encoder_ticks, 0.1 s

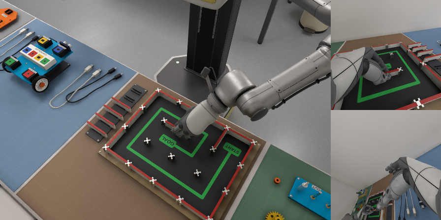R joints 33 50 14 106 -93 68 -109, 596 -245 343, 15 97 -19, 98 -17 -10, 104, tips 9 -10 133, 25 112 135, 7 113 135, -11 113 131. L joints 65 81 -80 98 -88 20 -137, 644 271 33, 6 -52 -86, -100 -4 -4, 0, tips 17 -41 134, 17 -60 135, 7 -49 68, -11 -47 60. Torso joints 593. Base. Camera 995 495 739, -45 -34 -82, -58 82 -2
2429,2616,2212,3250,990,2825,812,104,9,-10,133,25,112,135,7,113,135,-11,113,131,2784,2965,1133,3164,1052,2277,484,0,17,-41,134,17,-60,135,7,-49,68,-11,-47,60,593,0,0,2048

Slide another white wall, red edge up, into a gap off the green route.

2429,2616,2212,3251,990,2826,812,104,9,-10,133,25,112,135,7,113,135,-11,113,131,2784,2965,1133,3164,1050,2277,485,0,17,-40,134,17,-61,135,7,-49,68,-11,-46,60,593,0,0,2048
